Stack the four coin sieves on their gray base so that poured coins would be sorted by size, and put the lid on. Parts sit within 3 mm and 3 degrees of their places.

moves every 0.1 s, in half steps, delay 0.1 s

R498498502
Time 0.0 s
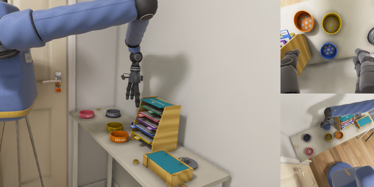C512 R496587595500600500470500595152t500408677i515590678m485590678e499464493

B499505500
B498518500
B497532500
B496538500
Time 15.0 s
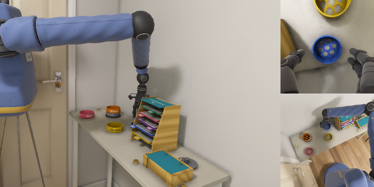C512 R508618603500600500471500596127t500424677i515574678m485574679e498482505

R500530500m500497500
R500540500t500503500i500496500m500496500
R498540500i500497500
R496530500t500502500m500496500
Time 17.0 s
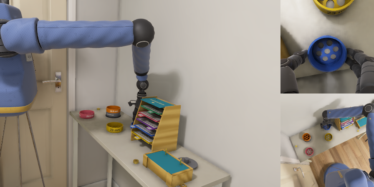C512 R508629603500600500471500596103t500437677i515562678m485563678e499490507

Ri500495500m500496500
Rt500497500i500501500m500496500
Ri500501500m500496500
Rm500496500
Rm500496500
Rm500495500
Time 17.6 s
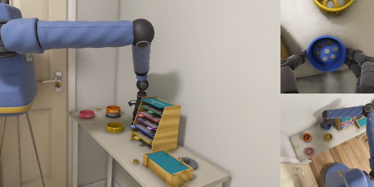C512 R508629603500600500471500596102t500434677i515561678m485558678e499490507

Rt500506500i500498500m500499500
Rt500513500i500493500m500495500
Rt500518499i500489500m500491499
Rt500517500i500488500m500486499
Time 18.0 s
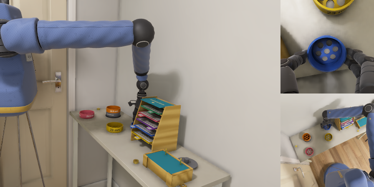C512 R508629603500600500471500596099t500437677i515559678m485557678e499490507

R496484503t500517500i500487500m500484499
R491462509e495476507
R481442524
R467434542
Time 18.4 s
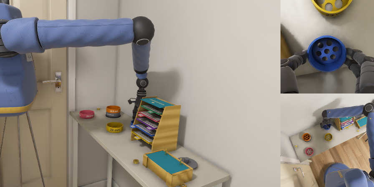C512 R507624604500600500471500596097t500438677i515558678m485556678e498488507

R452432561
R441438573e478470564
R435444583
R433452586
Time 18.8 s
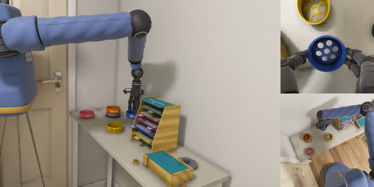C512 R497611617500600500471500596097t500438677i515558678m485556678e495480515

R431458588
R431460586e466488580
R431460588e462486582
R429462590e460492582
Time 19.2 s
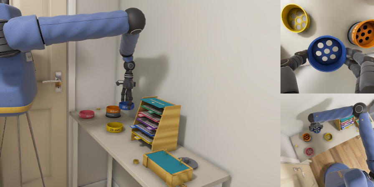C512 R485604632500600500471500596097t500438677i515558678m485556678e489476531

R429470590e458500583
R429484590e455508585
R433502586e453518587
R438522577
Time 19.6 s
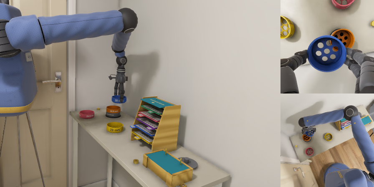C512 R468598653500600500471500596097t500438677i515558678m485556678e480475549

R453536559
R469540537
R484530518
R491514505
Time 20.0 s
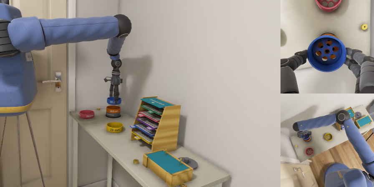C512 R460605664500600499471501596097t500438677i515558678m485556678e472481562

hold
hold
hold
hold
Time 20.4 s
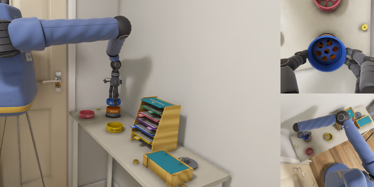C512 R459607665500600500471500596097t500438677i515558678m485556678e472483563

hold
R500498498
hold
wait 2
R498510498
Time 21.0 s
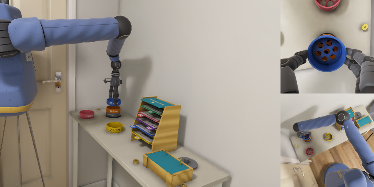C512 R460607665500600500471500596097t500438677i515558678m485556678e472483563

R498522498
R498526498
R498522498
R498516498
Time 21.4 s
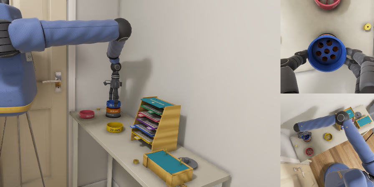C512 R460611664500600500471500596097t500438677i515558678m485556678e472486563

R498510498
R500506500
R500504500
hold
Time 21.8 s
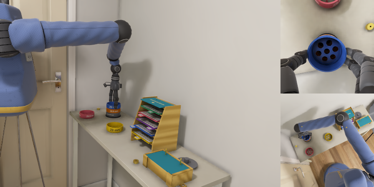C512 R460614665500600500471500596097t500438677i515558678m485556678e472488563

R498498498
R498498498
hold
Rt500513500i500491500m500489500
R498500500t500504500i500497500m500496500
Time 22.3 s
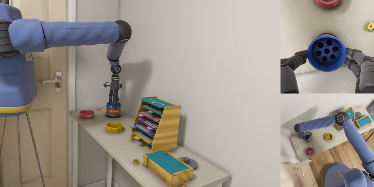C512 R460614664500600500471500596097t500438677i515558678m485556678e472488563

Rt500499500i500501500m500501500
Rt500498500i500502500m500502500
R498500498t500497500i500503500m500503500
Rt500496500i500504500m500504500
Rt500490500i500511500m500513500
Rt500490500i500513500m500515500
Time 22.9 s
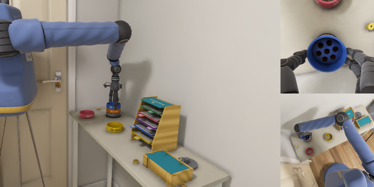C512 R460615664500600500471500596103t500434677i515561678m485559678e472489563

hold
hold
hold
hold
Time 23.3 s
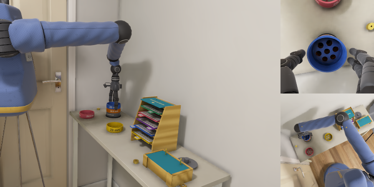C512 R460615664500600500471500596127t500424677i515574678m485574678e472489563

R498474500e496482501
R499448496e499466494
R501428478e509454477
R504430452t500501500e524454453
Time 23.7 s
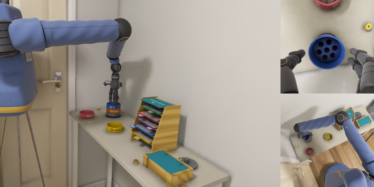C512 R460612664500600500471500596128t500424677i515574678m485574678e472485563

R509442425e539458428
R514460401e547466413
R516480389
R514496387
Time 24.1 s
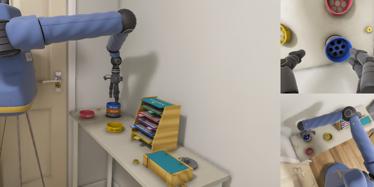C512 R461599653500600500471500596127t500425677i515574678m485574678e480475549

R512510387
R514514389e539502408
R512518389e536502408
R512520389e534508405
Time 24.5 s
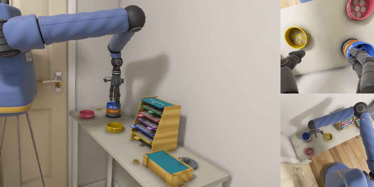C512 R465599627500600501471499596127t500425677i515574678m485574678e489474528

R511530391e532516407
R513540397e526522417
R511548413e520528432
R507554430
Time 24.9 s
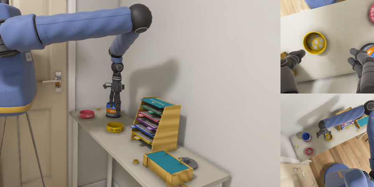C512 R469606604500600501471499596127t500425677i515574678m485574678e496476508

R504552454
R501544472
R497524490
R498506498
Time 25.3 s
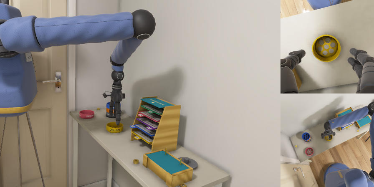C512 R470617592500600500471500596127t500425677i515574678m485574678e499483500

R498498502
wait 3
R498498502
R498498504
hold
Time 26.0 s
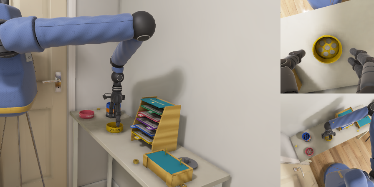C512 R470618592500600500471500596127t500425677i515574678m485574678e499483500

hold
hold
R498516500t500505500i500495500m500495500
R500534500
R500542500i500495500m500495500e503530508
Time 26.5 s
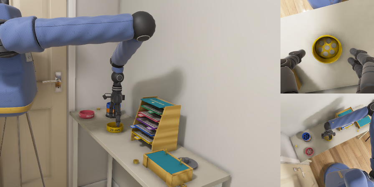C512 R470619592500600500471500596125t500426677i515573678m485573678e499484500

R500538500t500502500i500495500m500496500e501524510
R496528501t500502500
R496520501t500502500i500498500m500498500
Rt500500501i500498500m500498500
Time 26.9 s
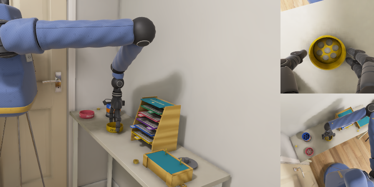C512 R470627592500600500471500596115t500430677i515567678m485567678e500490502

R498502500t500504501i500495501m500495501
Rt500501500i500499500m500499500
Rt500501499i500501500m500501500
Rt500502500i500497500m500497500
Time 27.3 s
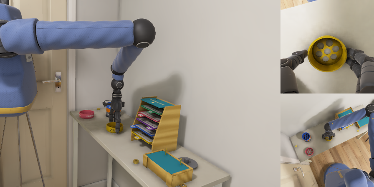C512 R470629592500600500471500596110t500432677i515564678m485564678e500491502

Rt500504500i500496500m500496500
Rt500505500i500495500m500496500
Rt500504500i500496500m500496500
Rt500503500i500495500m500496500
Rt500498500i500501500m500496500
Ri500501500m500495500
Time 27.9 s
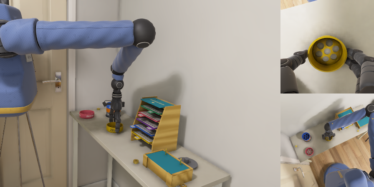C512 R470629592500600500471500596101t500437677i515560678m485560678e500491502

Rt500504500i500497500m500499500
Rt500512500i500492500m500495500
Rt500518500i500488500m500491500
R498494502i500488500m500489500
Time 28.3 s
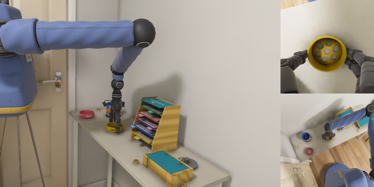C512 R470629592500600500471500596099t500437677i515559678m485558678e500491502

R497474508t500517500i500486500m500487500
R496452516
R492436535
R489428557e487460539
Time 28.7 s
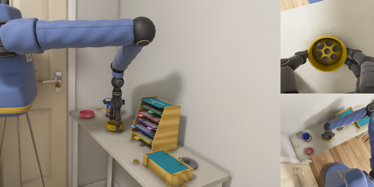C512 R470624594500600500471500596098t500438677i515559678m485558678e499488502

R489428577e481458560
R487432589e478464568
R485438593e475472572
R484440599e470474579
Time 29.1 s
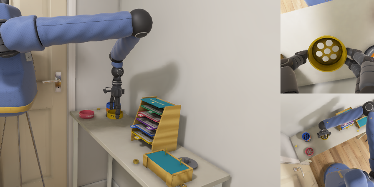C512 R468612605500600500471500596098t500438677i515559678m485558678e495479513

R484446599e468476579
R486448601e464480582
R483450603e462484582
R483454605e457488585
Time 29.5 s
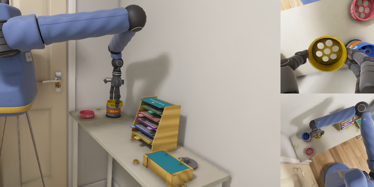C512 R465599628500600500471500596097t500438677i515558678m485557678e488473530

R483464607e455494587
R483480607e451502591
R484504599
R486526585
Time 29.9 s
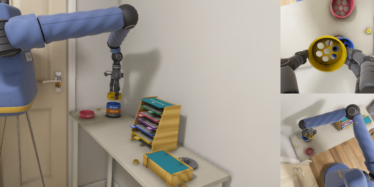C512 R462592650499600499471500596097t500438677i515558678m485557678e479471548

R489538559
R494536535
R498522514
hold
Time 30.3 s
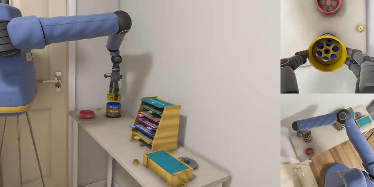C512 R460598664499600499471501596097t500438677i515558678m485557678e472478561

hold
hold
hold
hold
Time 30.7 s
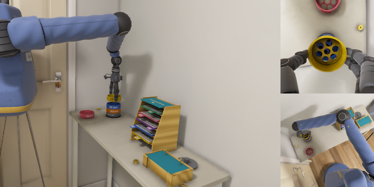C512 R460599665500600500471500596097t500438677i515558678m485557678e472478562

R498498498
R499498496
hold
hold
hold
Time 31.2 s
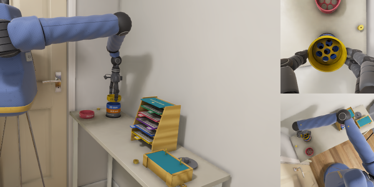C512 R460600664500600500471500596097t500438677i515558678m485557678e472478561

R498510498
R496522498
R496526498
R498522498
R498516498
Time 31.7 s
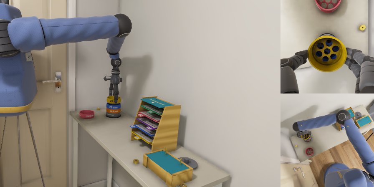C512 R460603664500600500471500596097t500438677i515558678m485557678e472481562

R498510500
R498506500
R498504500
hold
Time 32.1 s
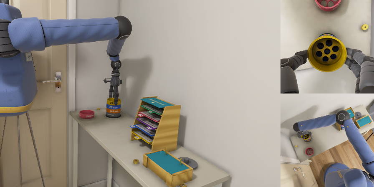C512 R460607664500600500471500596097t500438677i515558678m485557678e472483562

hold
R498498498
hold
Rt500513500i500490500m500491500
R498500500t500504500i500497500m500497500
Rt500499500i500501500m500501500
Rt500498500i500502500m500502500
Rt500497500i500503500m500503500
R498500500t500496500i500504500m500504500
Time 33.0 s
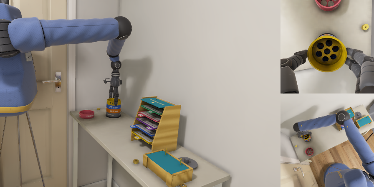C512 R460607664500600500471500596101t500436677i515560678m485559678e472484562

Rt500489500i500512500m500512500
Rt500490500i500512500m500513500
hold
hold
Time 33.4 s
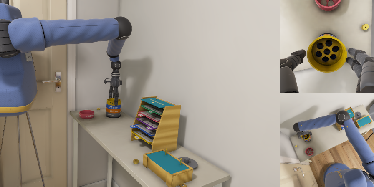C512 R460608664500600500471500596121t500427677i515570678m485570679e472484562

hold
hold
R498476498e496480500
R496454498e497468496
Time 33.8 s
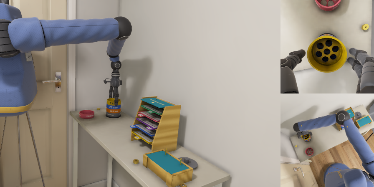C512 R460607664500600500471500596127t500424677i515573678m485574678e472484562

R483434494
R465434488
R440448479
R419470472i500501500
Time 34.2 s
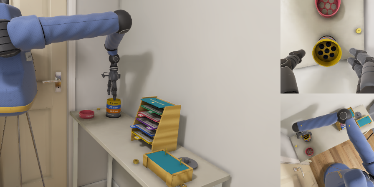C512 R455595662500600500471500596127t500424677i515573678m485574678e472476560

R407498468e500498498
R407518468e500510504
R409532471e499522510
R411540471
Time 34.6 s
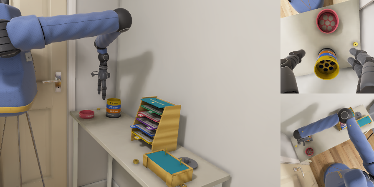C512 R439595657500600500471500596127t500424677i515574678m485574678e472474559

R417550470
R423556472
R434560478
R448562483e494542519
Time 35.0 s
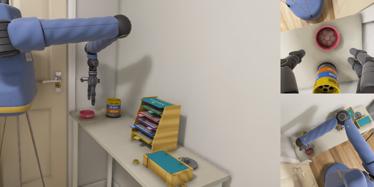C512 R420607650500600500471500596127t500424677i515574678m485574678e472482562

R467554488
R483542492
R492524497
R496508498
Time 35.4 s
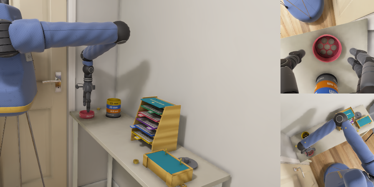C512 R414618648500600500471500596127t500424677i515574678m485574678e471489566

hold
hold
R500514498t500504500i500497500m500497500
R500532498t500505500i500496500m500496500
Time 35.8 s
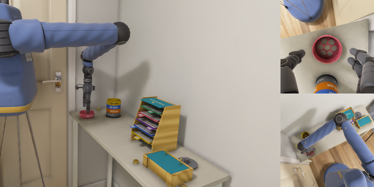C512 R414618648500600500471500596127t500424677i515574678m485574678e471490566

R500542498i500496500m500496500
R498538500t500503500i500496500m500496500
R498530498i500496500m500496500
R498520498t500502500i500496500
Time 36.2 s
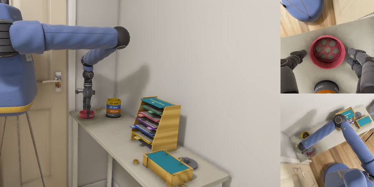C512 R414627648499600500471500596117t500429677i515569678m485569678e471496567

Rt500501500i500501500m500501500
R498500500t500503500i500497500m500497500
Rt500502500i500499500m500499500
Rt500503500i500496500m500497500
Rt500503500i500496500m500497500
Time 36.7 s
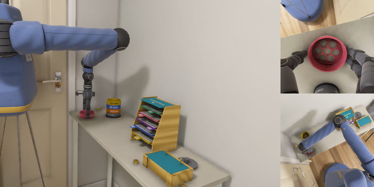C512 R414629648500600500471500596111t500432677i515566678m485566678e471498567

Rt500504500i500495500m500496500
Ri500495500m500495500
Rt500503500i500495500m500495500
Ri500495500m500495500
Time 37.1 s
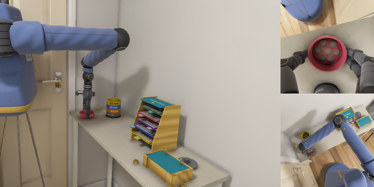C512 R414629648500600500471500596103t500436677i515561678m485562678e471498567

Rt500498500i500501500m500495500
Ri500501500m500495500
Rt500502500i500499500m500499500
Rt500510500i500494500m500497500
